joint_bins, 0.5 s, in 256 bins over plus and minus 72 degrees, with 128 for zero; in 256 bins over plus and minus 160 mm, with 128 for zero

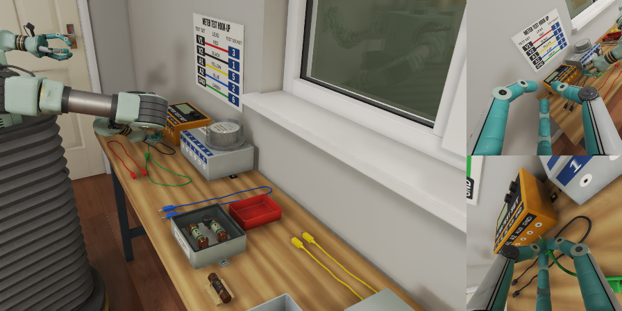R joints 76 39 -113 126 29 -97 -45, 546 -151 819, 86 6 -50, -50 -3 -86, 4, tips 0 -5 143, 12 4 145, -11 4 145. L joints 12 66 11 136 -101 48 -104, 441 234 1106, 67 -73 -15, -74 -67 0, 28, tips 0 22 147, 19 -11 146, -19 -11 146. Torso joints 298. Base. Camera -245 -1243 1397, 67 59 -45, 66 -75 0

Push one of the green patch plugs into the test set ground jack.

120 110 144 110 164 91 154 1 128 127 128 128 128 127 128 128 128 128 128 128 128 128 128 128 51 128 128 128 128 128 128 128 128 128 128 128 128 128
